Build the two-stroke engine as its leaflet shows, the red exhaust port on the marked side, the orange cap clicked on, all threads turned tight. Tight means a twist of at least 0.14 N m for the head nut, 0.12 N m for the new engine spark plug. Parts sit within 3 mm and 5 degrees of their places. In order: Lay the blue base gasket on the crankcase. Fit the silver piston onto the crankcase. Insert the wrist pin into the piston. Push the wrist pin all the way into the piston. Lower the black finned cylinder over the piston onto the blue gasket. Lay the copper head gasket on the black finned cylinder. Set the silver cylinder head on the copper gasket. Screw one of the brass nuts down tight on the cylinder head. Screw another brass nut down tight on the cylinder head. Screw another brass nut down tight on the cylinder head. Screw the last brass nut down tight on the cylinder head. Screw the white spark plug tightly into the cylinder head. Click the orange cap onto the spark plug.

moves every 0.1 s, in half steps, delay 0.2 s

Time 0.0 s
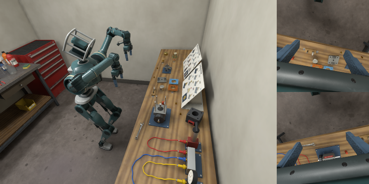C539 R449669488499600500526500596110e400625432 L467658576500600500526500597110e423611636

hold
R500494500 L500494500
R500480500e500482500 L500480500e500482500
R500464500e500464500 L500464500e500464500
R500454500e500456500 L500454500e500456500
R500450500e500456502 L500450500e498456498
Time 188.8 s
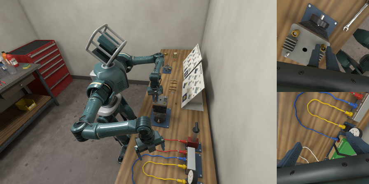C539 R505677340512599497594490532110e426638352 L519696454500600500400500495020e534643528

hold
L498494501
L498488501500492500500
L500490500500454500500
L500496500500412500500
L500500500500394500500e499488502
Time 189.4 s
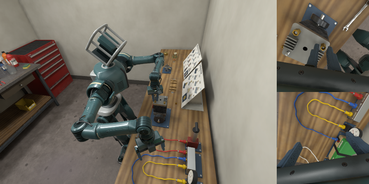C539 R505677340512599497594490532110e426638352 L519694454500600500401500488020e534642528

L500502500500388500500
L500500500500388500500
L500500500500388500500
L500500500500388500500e499490498
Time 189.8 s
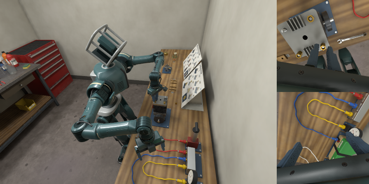C539 R505677340512599497594490532110e426638352 L519694454501600500431500428020e534641528

L500500500501388502500
L500500500498388501500e498486501
L500502500500390500500
L500498500500388500500
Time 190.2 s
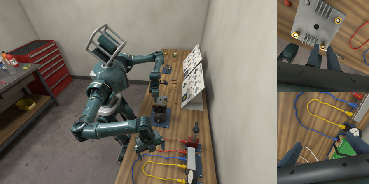C539 R505677340512599497594490532110e426637352 L519694454501600500508500400020e534639528

L500498500500388500500e498488501
L500500500501390502500
L500500500499388502500e498488499
L500500500500388500500
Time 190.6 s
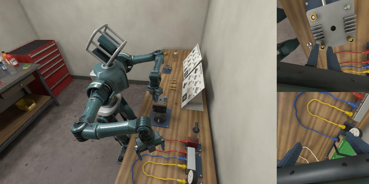C539 R505677340512599497594490532110e426638352 L519694454501600500579499438020e534637528

L500500500500388500500
L500502500500390500500e496482499
L500500500500390500500
L500498500500388500500
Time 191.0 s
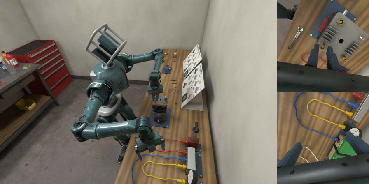C539 R505677340512599497594490532110e426638352 L519694454501600500598499518020e533635528

L500500500498394501500
L500508500498436501500
L500514500501476502500
L500512500
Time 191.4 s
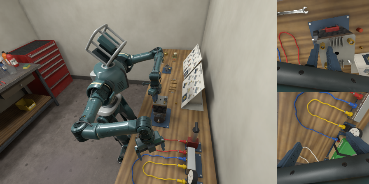C539 R505677340512599497594490532110e426638352 L519694454501600500549500587020e532631528

L500504500500500500500
hold
L500498500500500500480
hold
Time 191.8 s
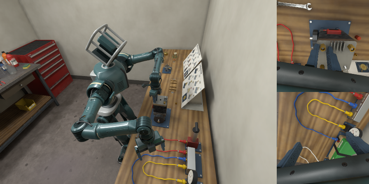C539 R505677340512599497594490532110e426638352 L519696454500600500545500589020e533632528

hold
L500500500
L500500500500508500500e499492502
L500500500500548500500
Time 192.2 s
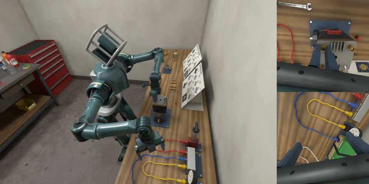C539 R505677340512599497594490532110e426638352 L519696454500600500545500589012e533632528

L500500500499588498500
L500500500499608498500
L500500500500612500500e502510501
L501500502500612500500
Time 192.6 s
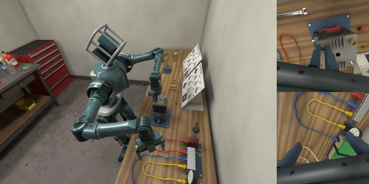C539 R505677340512599497594490532110e426638352 L519696454500600500579500561012e533634528

L501500502500612500500
L501500502499612498500e502512499
L502500501499610498500
L502500501501612498500
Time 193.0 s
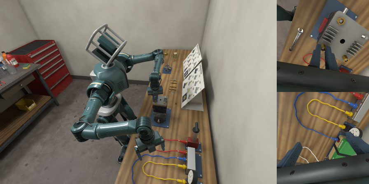C539 R505677340512599497594490532110e426638352 L519696454500600500600500492012e533636528

L502500501501612498500e501508498
L502500501499612498500
L502500501499612498500
L502500501499614498500e500504500
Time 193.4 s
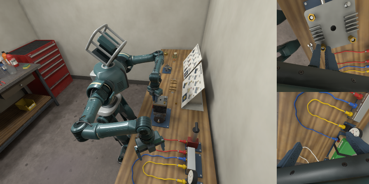C539 R505677340512599497594490532110e426638352 L519696454500600500561500421012e534639528

L502500499499612498500
L502500499499610498500
L502500499499610498500
L502500499499610498500e500500500
